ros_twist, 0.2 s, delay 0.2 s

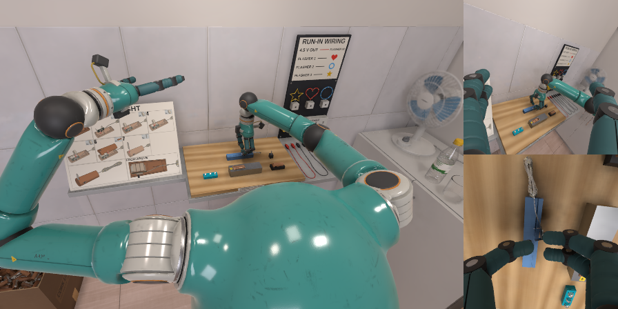R 625 -108 66, 0 0 -100, -98 -17 0, 10, tips 0 -17 130, 12 11 131, -12 11 131. L 390 220 487, 76 -65 -7, -61 -74 29, 126, tips 0 75 145, 12 -74 147, -12 -74 147. Base. Camera -226 194 731, 76 -22 -61, -24 -97 5

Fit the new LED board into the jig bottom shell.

right_twist: {linear: {x: 0.001, y: -0.005, z: -0.006}, angular: {x: 0.01, y: -0.04, z: 0.05}}
right_gripper: {position: 0.004}
right_thumb: {thumb_x: 0.000, thumb_y: 0.005, thumb_z: 0.002}
right_index: {index_x: 0.000, index_y: 0.000, index_z: 0.000}
right_middle: {middle_x: 0.000, middle_y: 0.000, middle_z: 0.000}
left_twist: {linear: {x: 0.000, y: 0.000, z: 0.000}, angular: {x: 0.00, y: 0.00, z: 0.00}}
left_gripper: {position: 0.126}
left_thumb: {thumb_x: 0.000, thumb_y: 0.000, thumb_z: 0.000}
left_index: {index_x: 0.000, index_y: 0.000, index_z: 0.000}
left_middle: {middle_x: 0.000, middle_y: 0.000, middle_z: 0.000}
cmd_vel: {linear: {x: 0.000, y: 0.000}, angular: {z: 0.00}}
